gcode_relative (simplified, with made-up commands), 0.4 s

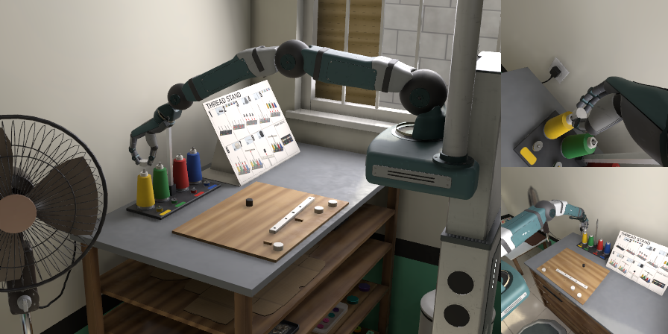R 845 94 165, 5 0 -100, 99 10 5, 20, tips 15 28 124, 24 62 125, 6 63 125. Base. Camera -328 1674 846, 43 -84 -34, -89 -46 0

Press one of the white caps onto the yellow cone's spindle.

G91 G1 X1.0 Y0.1 Z-0.3 A0.0 B0.0 C0.0 S5.4
M100 (thumb) -1.0 -4.9 1.6
M100 (index) 0.4 1.9 0.3
M100 (middle) 0.3 2.2 1.0
